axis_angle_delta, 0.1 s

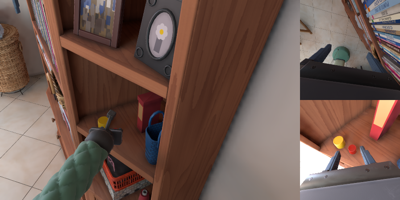R 503 -732 74, 79 17 -59, 22 -98 0, 61. L 828 -82 341, 0 0 -100, 0 -100 0, 110. Camera -59 -995 754, 75 16 -64, 27 -96 7

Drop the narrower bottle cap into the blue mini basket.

right position: 1.6 0.1 -2.0
left position: 0.0 0.0 0.0; rotation: 0.89 0.37 0.28 0.1
